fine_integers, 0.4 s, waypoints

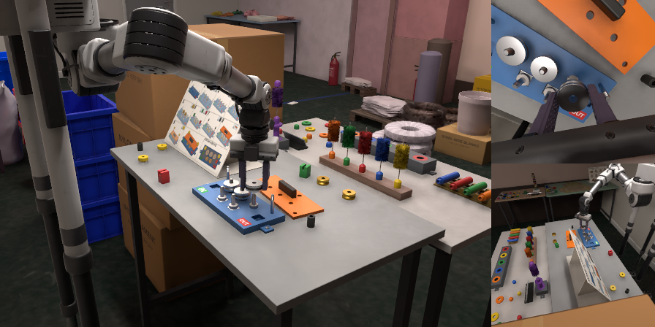R 543 -199 82, 0 0 -100, 70 -71 0, 44. Base. Camera -27 -1035 550, 50 78 -38, 84 -55 0
54289,-19856,8161,29069,11870,-16,4365,0,0,0

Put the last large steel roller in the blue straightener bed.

54302,-19882,5781,29023,12000,-14,3374,4,1,0
